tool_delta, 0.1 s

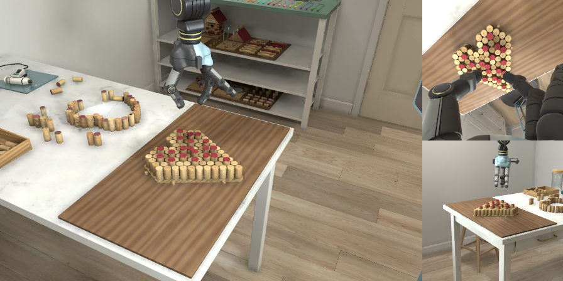R -48 510 1014, 0 100 0, 91 0 42, 41, tips 0 -33 176, 30 121 161, 0 31 178, -30 125 157. Camera 722, 1 54 84, 100 -2 0

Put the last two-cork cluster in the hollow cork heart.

done
